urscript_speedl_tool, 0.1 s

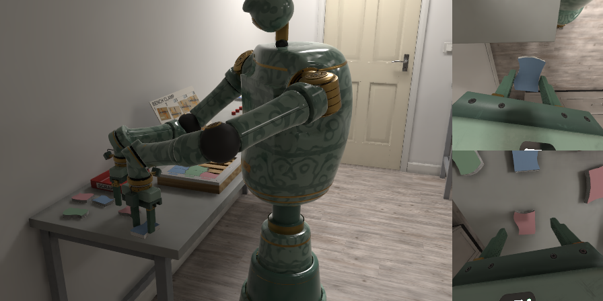R -351 645 1367, -1 100 1, 39 -1 92, 90. L -242 608 1092, 0 100 -1, 81 0 -58, 49. Base. Camera 708, 0 33 94, 100 1 0

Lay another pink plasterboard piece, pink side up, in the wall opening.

speedl(in_tool([0.000, -0.006, 0.009, 0.00, 0.00, 0.00]), a=5) # right
rq_move(46) # right
speedl(in_tool([0.000, 0.000, 0.000, 0.00, 0.00, 0.00]), a=5) # left
rq_move(165) # left
set_base([0.000, 0.000, 0.00])
